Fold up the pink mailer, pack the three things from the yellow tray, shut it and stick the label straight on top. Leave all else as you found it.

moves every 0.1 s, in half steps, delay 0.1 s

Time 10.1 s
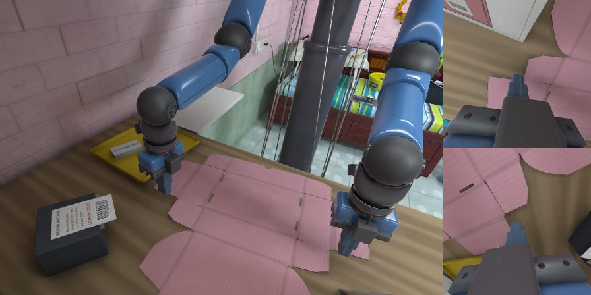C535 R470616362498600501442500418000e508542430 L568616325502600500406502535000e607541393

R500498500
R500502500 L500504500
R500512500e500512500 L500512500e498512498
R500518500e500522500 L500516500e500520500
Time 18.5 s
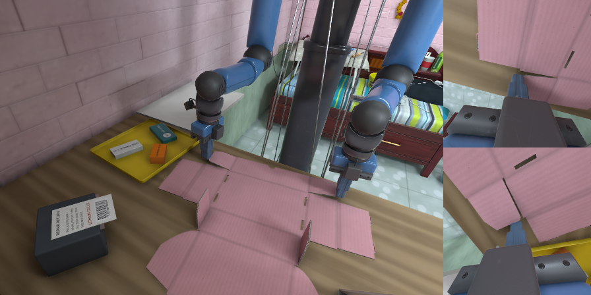C535 R493621406496600501442499419000e533565476 L585622372503600499406503535000e631565436

R517474492497500488500 L481472506505500510500
R519480492494500483500 L479476506506500517500
R519482492492500481500 L479480506508500519500
R521484492494500481500 L479482508508500519500
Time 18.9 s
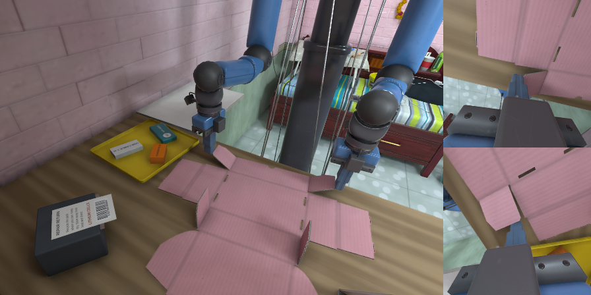C535 R496616405504600498442501419000e533565475 L582616373496600502406495535000e631565436

R521486492494500481500 L477484509508500519500
R521486492492500481500 L475486509508500519500
R523486489492500483500 L473486509506500519500
R527486489494500483500 L473486511506500517500
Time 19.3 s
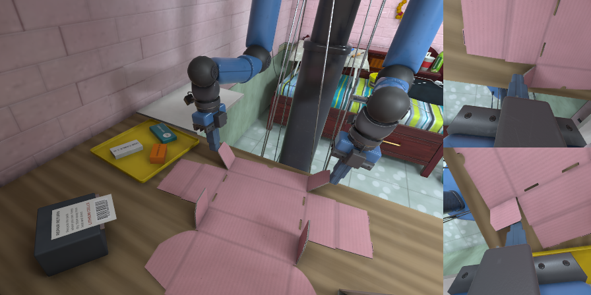C535 R500613403518598493442505418000e532565475 L577612374482598507408481534000e632565436

R531486489494500483500 L471486511506500517500
R533490488494500483500 L467488512506500517500
R537494486495500487500 L463494514505500513500
R538500484495500490500 L462500516505500510500
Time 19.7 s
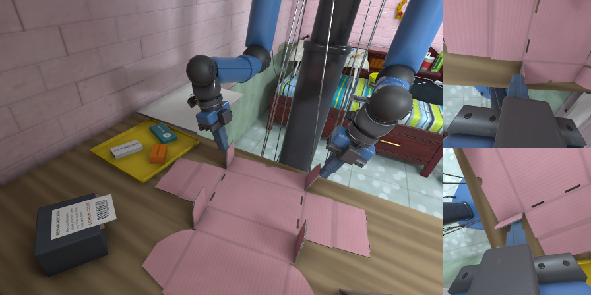C535 R507610401530595489443509418000e532565474 L571610377470595512411468533000e632565436

R542506483498500496500 L458506517502500504500
R544512483500500502500 L456514517498500498500
R544522483503500506500 L456522517497500494500
R541532486503500508500 L460532516497500492500
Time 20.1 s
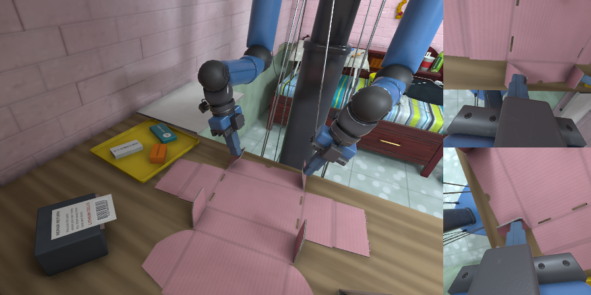C535 R517612397531594488443508418000e533565475 L561612380469594512412467533000e630565435

R535538488503500510500 L465538514497500490500
R527540489503500510500 L475540511497500490500
R517536492503500506500 L485538506
R510530495 L490532505498500498500
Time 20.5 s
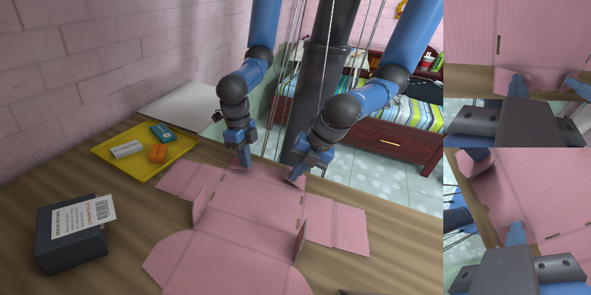C535 R524621395525596491443507418000e534565476 L554620383475596510410473533000e626564433

R504518500 L496518502
R502512500
hold
hold
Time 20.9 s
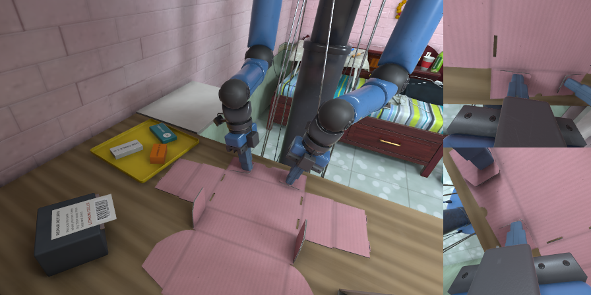C535 R524623394524597491443506418000e534565476 L553623384476597509409474534000e626564433

R498490502503490508500 L498474498497500486500
R494466503504480518500 L496444498491500473500
R492448501504478522500 L494428499489500469500
R490444505504478522500 L496432500489498469500
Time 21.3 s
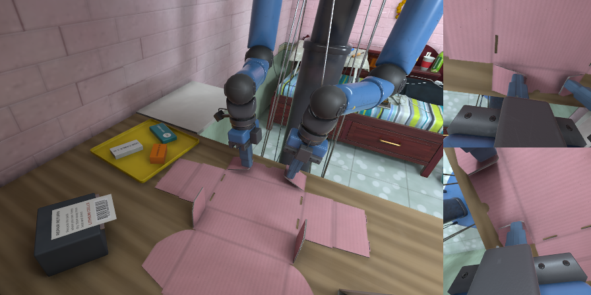C535 R523618394516599495451503413000e534565475 L553616383489599505407488534000e622563431

R491444507506476521500 L498458500492498481500
R492450505506478519500 L500486500
R498470500503488512500
R500490500500496504500
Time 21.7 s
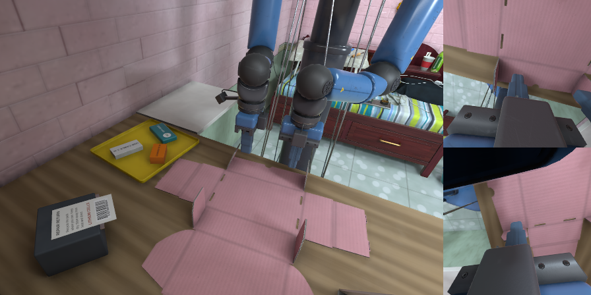C535 R522607396501600500465500406000e534565473 L552608383500600500406500534000e617562429

hold
hold
hold
hold
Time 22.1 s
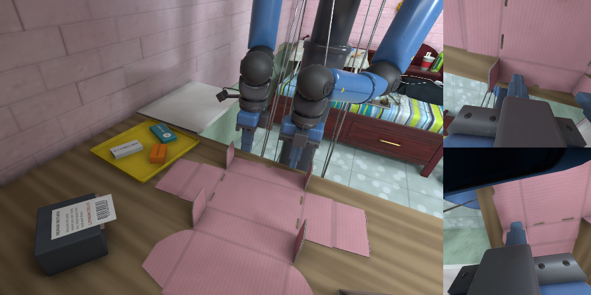C535 R522606396500600500466500406000e534565473 L552608383500600500406500534000e617562429

hold
R500500498500500500540 L498500496500500500540
R500500500500500500540 L479504474500500500540
R500500500500500500540 L457508452500502500540
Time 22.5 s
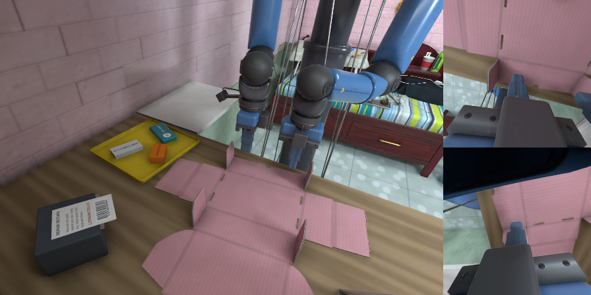C535 R522606395500600500466500406000e534565473 L551609382500600500406500534000e616562429

R500500500500500500540 L443512442500502500540
R496500500500500500540 L437518438500500500540
R479500512500500500540 L434532449500500500540
R462500522500500500540 L440548466500500500540
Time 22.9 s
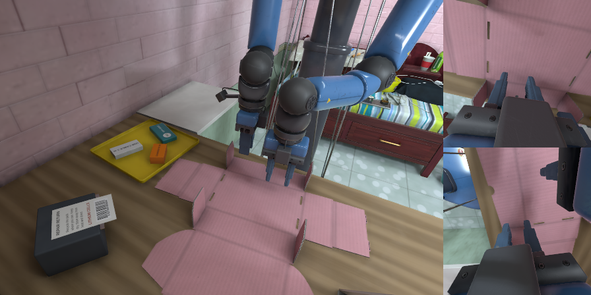C535 R521606396500600500466500406033e534565473 L539612369500600500406500534043e604556419

R455506529500500500540 L464558484500500500529
R455516529500500500535 L487562495
R472542517 L498554500498500502500
R490564505 L502540502
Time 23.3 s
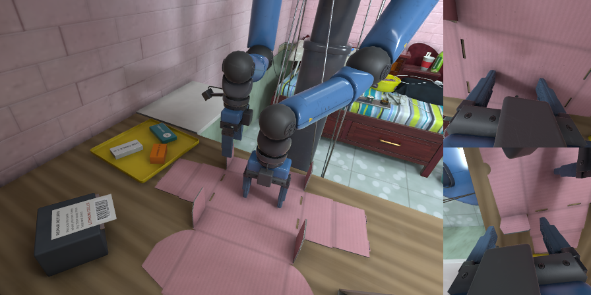C535 R511609401500600500466500406090e534565476 L532625366501600501406501535079e594548412

R498548500 L504532502
R498520496
hold
hold
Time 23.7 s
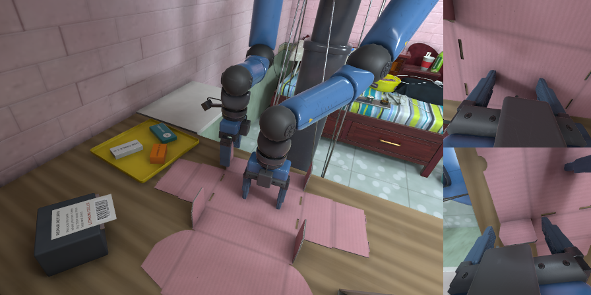C535 R511617402500600500466500406090e535565478 L532625366500600500406500535079e593547411

R498500496
hold
R495502492
R492502485
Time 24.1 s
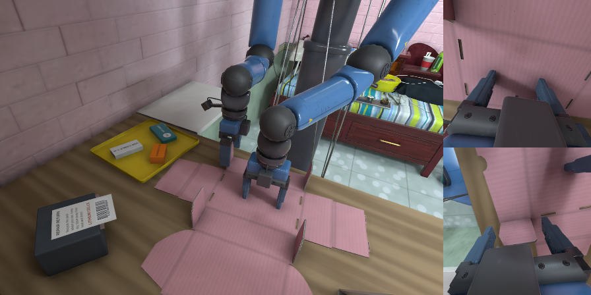C535 R511617402500600499466499406090e535565478 L532625366500600500406500535079e594548411

R492498483
R493494487 L504532504502504500500
R492486483 L505532506502506500500
R489476475 L505534506502508500500
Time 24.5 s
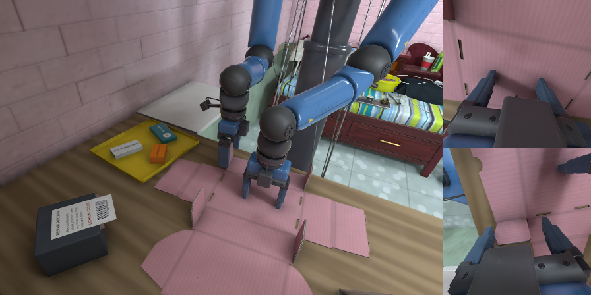C535 R510616400500600500466500406090e534565476 L532625366500600500406500535079e594548411

R486472465 L505534506502510500500
R484474460
R481482454 L505534506502508498500
R479488450
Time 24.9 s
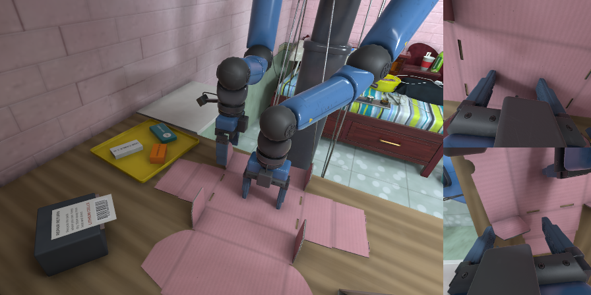C535 R508609395500600501466501406091e532565469 L532625366500600500407500536079e594548411

R479496450
R479504450
R479512450
R481518452
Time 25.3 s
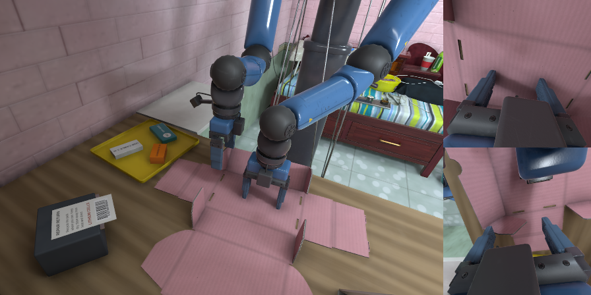C535 R505607386501600501466502406091e529563460 L532625366500600499407500536079e593547411

R481526456
R481530458
R487530469
R492524485
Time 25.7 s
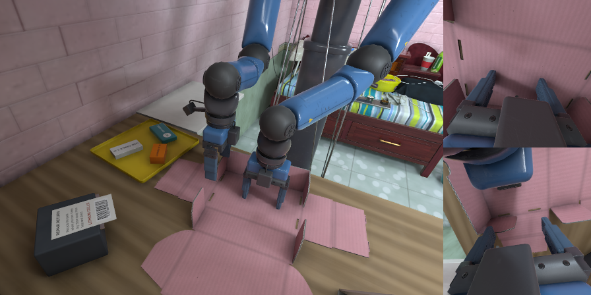C535 R502608377500600501466501406090e526560451 L532625366500600500407500536079e593548411

hold
hold
hold
L507500507
L509468509502504500500
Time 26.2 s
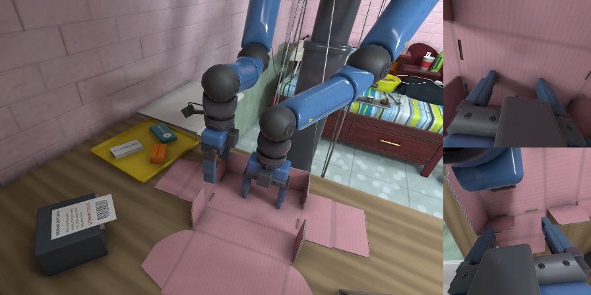C535 R501608376500600501466501406090e526559450 L532625366500600500407500536079e594548411

R498518502498500502500 L506430503500500500500
L507412505
L508412517498498500500
L507424529494496501500
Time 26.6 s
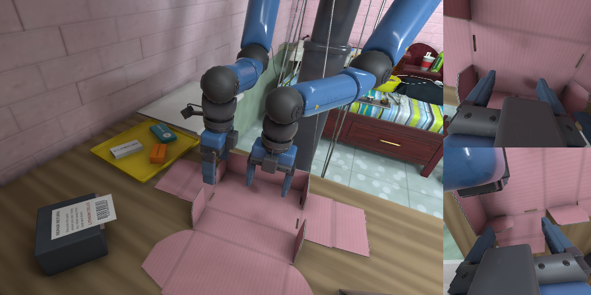C535 R501609375500600502465502406090e526560450 L533612367500600500407500536079e598551414

L508456551486498503500
L506490572481500506500
L505514570483500506500
L503526550487500505500
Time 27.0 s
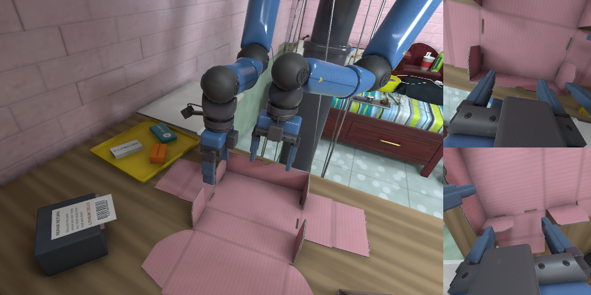C535 R501609375500600502465502406090e526559450 L535602378496599490406500535079e605557424

L501536524
R498512500 L498538504
R495492487 L498526498
R486470467
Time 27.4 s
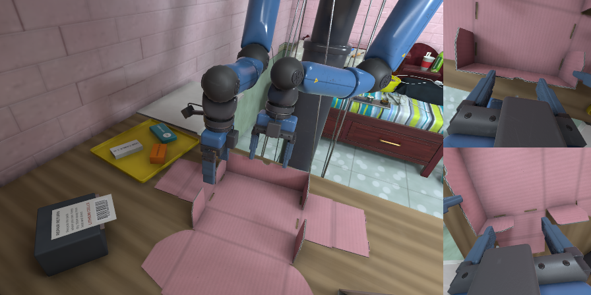C535 R501609375500600501465501406090e526559450 L536607385494598484406500535079e610560430

R473472435
R464494409
R464514405
R467530417
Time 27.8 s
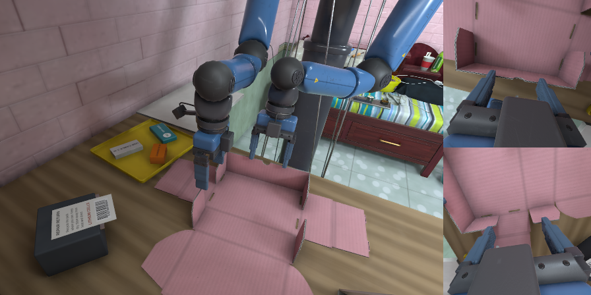C535 R497604363500600500466500406090e521553438 L536607385494598483406500535079e610560430

R481556452
R492572485
R498552498
R498520500
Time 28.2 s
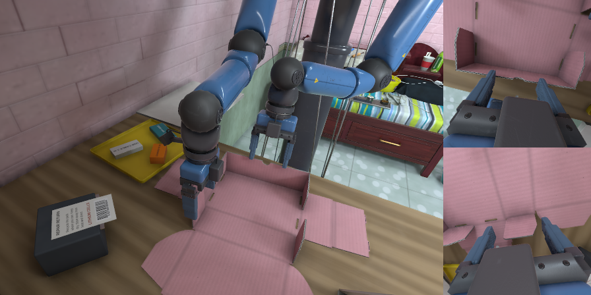C535 R493615352500600501466500406090e517545426 L536607385494598484406500535079e610560430

hold
hold
hold
hold
R498504496
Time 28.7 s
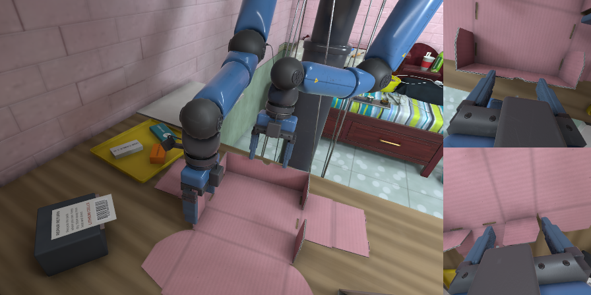C535 R493617352499600500466500406090e518545427 L536607385494598484406500535079e610560430

R495506494
hold
R496504496
hold
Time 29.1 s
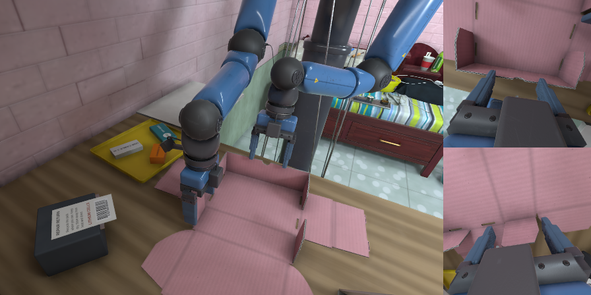C535 R492617352499600500466500406090e517545426 L536607385494598484406500535079e610560430

hold
R498502504
R499502510
R501498510
R501492510
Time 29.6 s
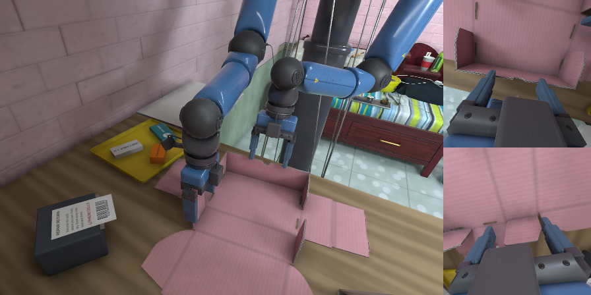C535 R493617353499600500466500406090e518546427 L536607385494598484406500535079e610560430

R503482514
R507476523
R512478533
R512484539
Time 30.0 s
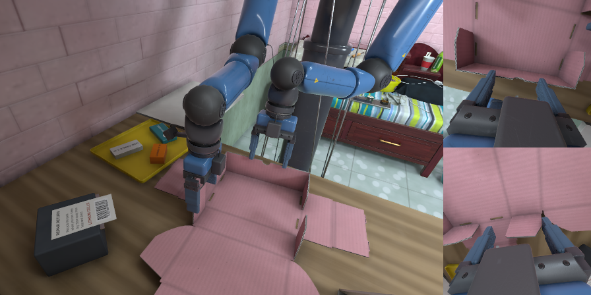C535 R494611356499600499466498406091e519549432 L536607385494598484406500535079e610560430

R515492543
R515498545
R515506547
R515512547
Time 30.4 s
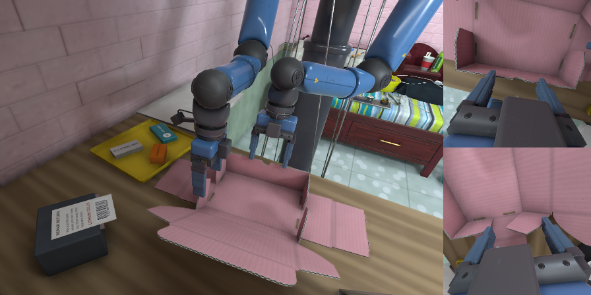C535 R497607364498600497466497406091e522555440 L536607385494598484406500535079e610560430

R515518547
R515526547
R515532545
R512534541
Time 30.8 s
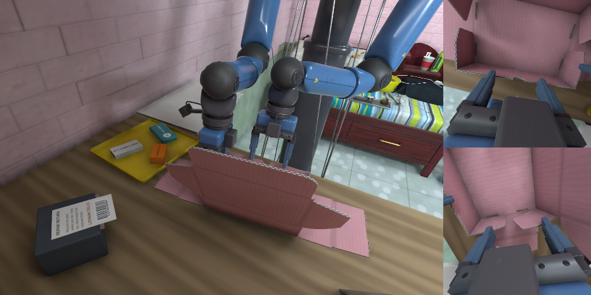C535 R500607373498600496466495406090e525559449 L536607385494598483406500535079e610560430

R507532525
hold
hold
R500530504508498495497 L495520494500500500460
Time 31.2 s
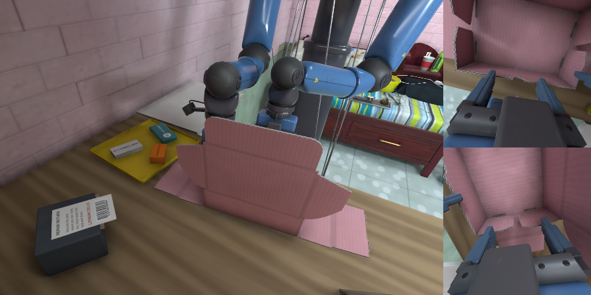C535 R501608376498600497466497406089e526560453 L536607385494599484406500535079e610560430

R500532500 L497514492500500500460
R498532500506500497500 L501484490502500500460
L510452483504500498460
L536456462504500498460
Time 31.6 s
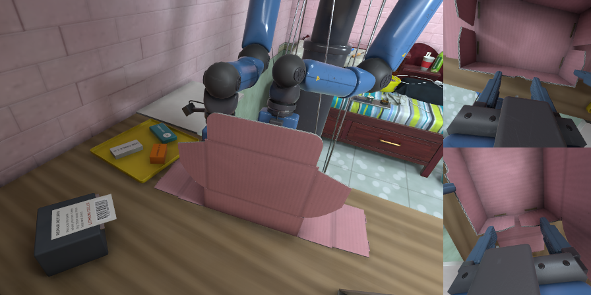C535 R501608377499600497466497406085e526560452 L537604385494599484406500535050e610560430

L568488440506500497460
L583508431508500497460
L583516431508500497500
L583518431508500497500
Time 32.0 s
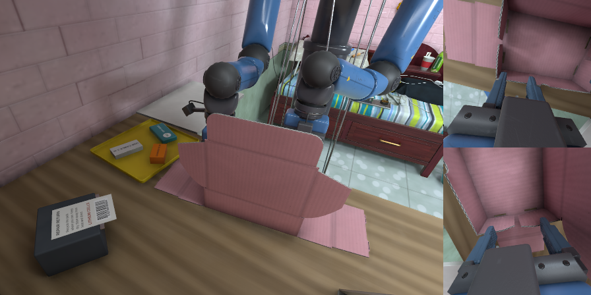C535 R501608376498600497466497406085e526560452 L552601373495599488406500535034e615561427

L583518433508500495500
L581516433508498495500
L581516431508498495500
L583516431506500497500
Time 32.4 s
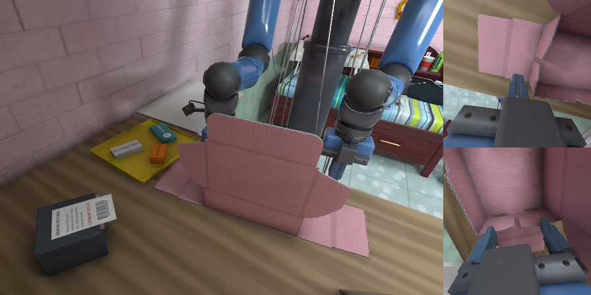C535 R501608376498600497466497406085e526560452 L572604359497600494406499534000e621562424

L583518431506500497500
L580528435508500495500
L570542440506500495500
L542568459
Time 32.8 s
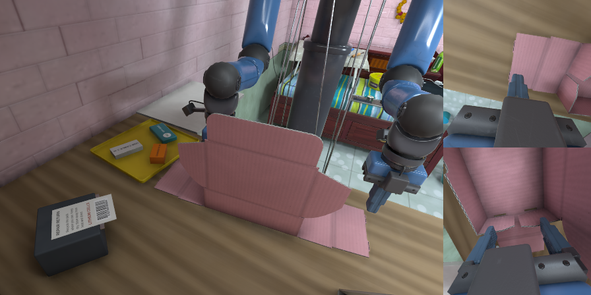C535 R501608376498600497466497406085e526560452 L591609345499600499406499534000e624561418

L514588480502500498500
L501576492
L497548494
L496524496
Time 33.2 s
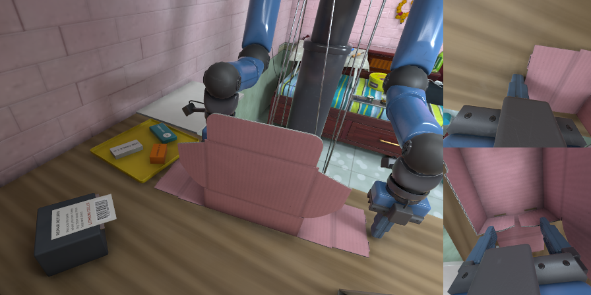C535 R501608376498600497466497406085e526560453 L595624342500600501406500534000e625560415

hold
hold
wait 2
L495506494
L493508493
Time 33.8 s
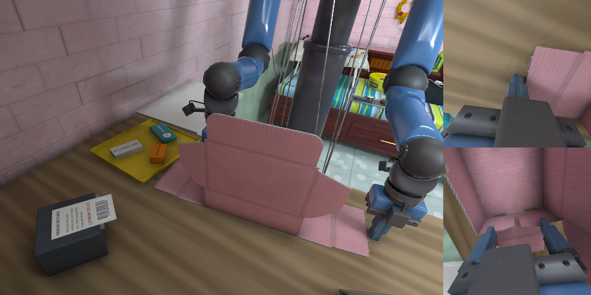C535 R501608376498600497466497406085e526560452 L595626342500600500406500534000e625560415

L491508493
R500530498
L493508493
hold
R500530498506500497497
L485508496
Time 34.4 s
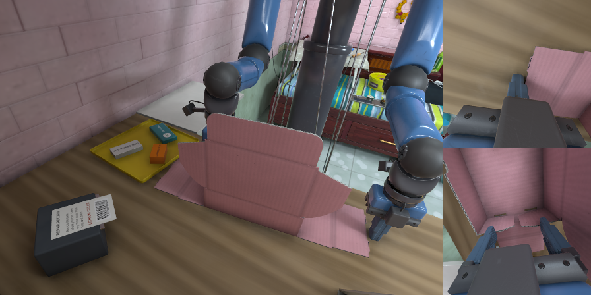C535 R501608377498600498466497406085e526560452 L595626342500600500406500534000e625560414

L478506500
L480506500
hold
L490500497
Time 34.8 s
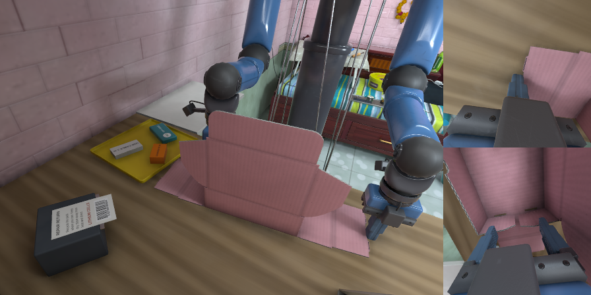C535 R501608377498600498466497406081e526560452 L593626342501600500406501534000e624560414

L490496497
L488486497502500504500
L486478499503500508500
L482472500506500515500
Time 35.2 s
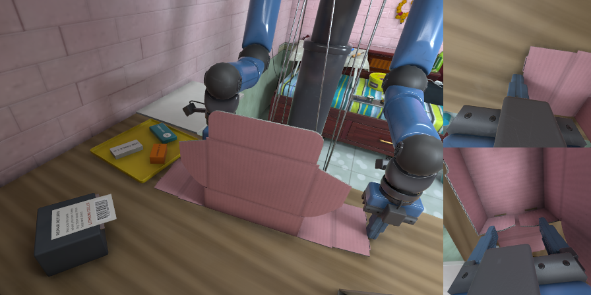C535 R501608377498600498466498406081e526560452 L593624342500600500406500534000e624560414

L480470500511500523500
L476470503511500529500
L472472503511500531500
L456476501513500531500
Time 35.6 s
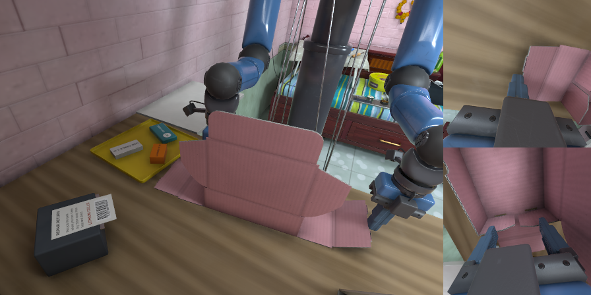C535 R501608376498600498465497406081e526560452 L591617343485599505407484534000e626560414

L439480494513500531500
L433498491511500529500
L438516486509500527500
L452536485506500519500
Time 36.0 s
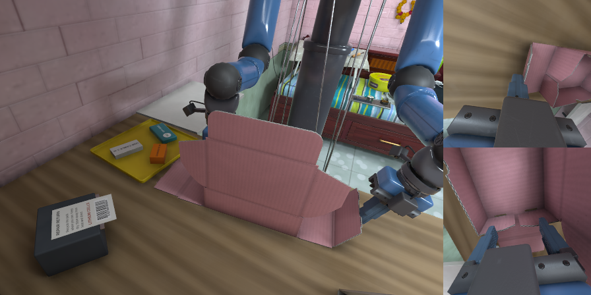C535 R501608376498600498465497406081e526560452 L581613343464592514413461532000e626558410

L470546483
L481548488
L487540493500498498500
L488516499494494501500
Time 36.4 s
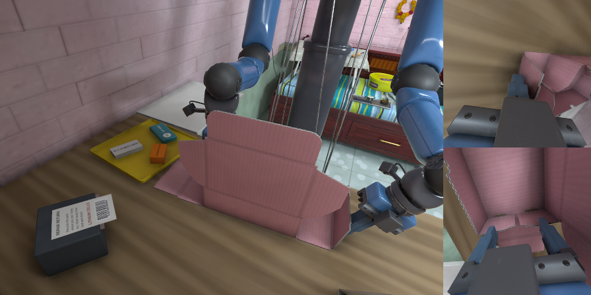C535 R501608376498600498465497406081e526560452 L574620341456588516417453531000e624556405

L482488502487492505500
L476468505481488512500
L473458507478486516500
L467456510478484516500
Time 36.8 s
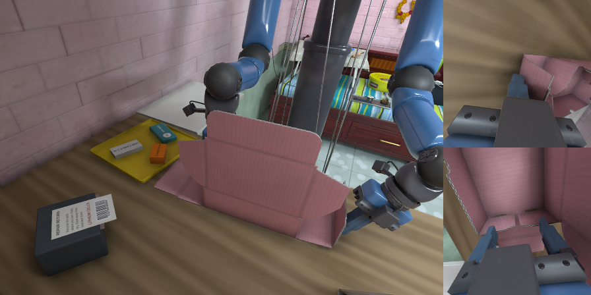C535 R501608376498600498465498406081e526560452 L572618341452588505417453530000e626559412

L461458512475484513500
L453464515475484511500
L446470518475484511500
L447480516477486511500
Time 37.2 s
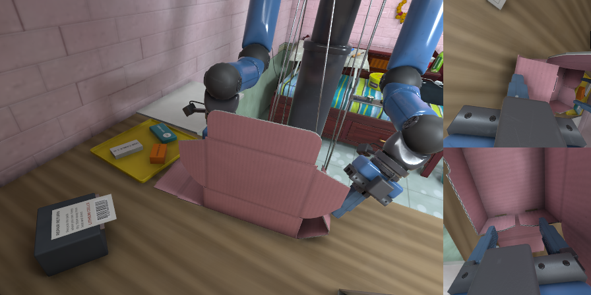C535 R501608376498600498465498406081e526560452 L565608344444581482418450530000e630563427

L453490513479488508500
L463496510485490506500
L472500505490494503500
L482504502
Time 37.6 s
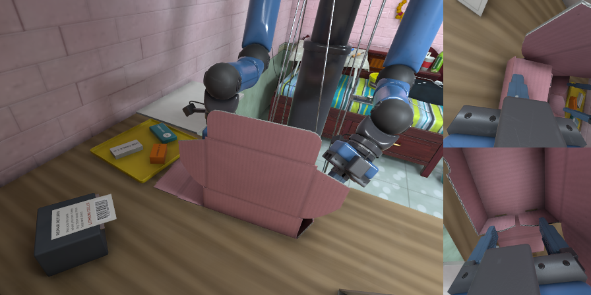C535 R501608376498600498465498406081e526560452 L556603348442573464419450530000e632565436

hold
hold
L497506494
L497506494502500500540
